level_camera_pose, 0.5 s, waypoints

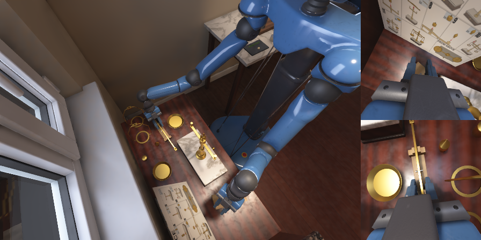R -201 1019 522, 32 83 -46, -82 0 -57, 24. L 117 880 39, -35 86 -36, -71 1 70, 27. Base. Camera 1054, -6 88 48, 100 6 0
R450755381532583454418500443024 L529720260465586464429501570027 B500500500

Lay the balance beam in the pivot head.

R450755381532583454417500444000
